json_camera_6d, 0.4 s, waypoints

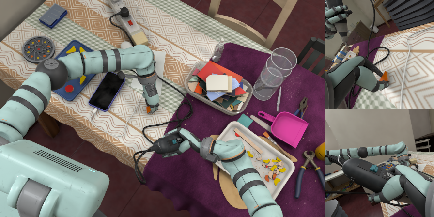R 0 112 1049, -90 41 15, -35 -88 32, 13, tips 12 14 106, 21 47 104, 5 33 91. L -44 -3 1271, -7 44 90, -47 -81 36, 6, tips 12 -26 105, 13 -53 106, 5 -37 57. Base. Camera 1155, 7 -44 -90
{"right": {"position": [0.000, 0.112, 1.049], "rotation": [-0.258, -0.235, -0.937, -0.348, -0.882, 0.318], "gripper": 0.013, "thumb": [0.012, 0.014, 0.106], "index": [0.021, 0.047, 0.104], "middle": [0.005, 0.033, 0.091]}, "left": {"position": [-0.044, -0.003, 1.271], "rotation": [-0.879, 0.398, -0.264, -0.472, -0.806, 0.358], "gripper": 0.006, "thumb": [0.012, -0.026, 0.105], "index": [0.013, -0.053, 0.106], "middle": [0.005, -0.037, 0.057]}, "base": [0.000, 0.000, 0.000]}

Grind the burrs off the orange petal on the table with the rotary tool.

{"right": {"position": [0.000, 0.111, 1.048], "rotation": [-0.259, -0.226, -0.939, -0.356, -0.882, 0.310], "gripper": 0.000, "thumb": [0.015, 0.029, 0.105], "index": [0.017, 0.033, 0.099], "middle": [0.005, 0.029, 0.087]}, "left": {"position": [-0.044, -0.004, 1.271], "rotation": [-0.877, 0.401, -0.265, -0.476, -0.805, 0.354], "gripper": 0.005, "thumb": [0.012, -0.026, 0.105], "index": [0.013, -0.053, 0.106], "middle": [0.005, -0.037, 0.056]}, "base": [0.000, 0.000, 0.000]}
